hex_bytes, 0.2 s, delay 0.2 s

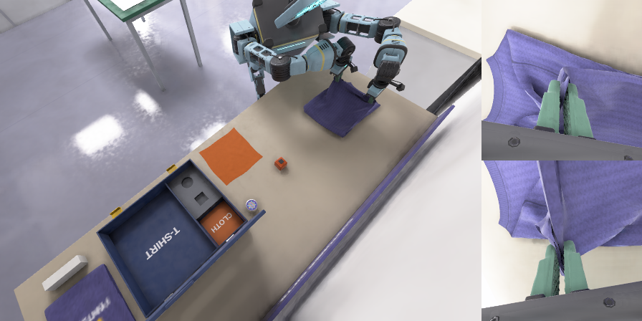R 480 922 950, 19 98 8, -71 19 -68, 7. L 620 925 791, 14 99 6, -72 14 -68, 7. Base. Camera 1850, -6 89 45, 100 6 0

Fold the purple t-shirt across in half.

7F47718D78C38177EEEE87EC7538D387B81080EEE3800800800
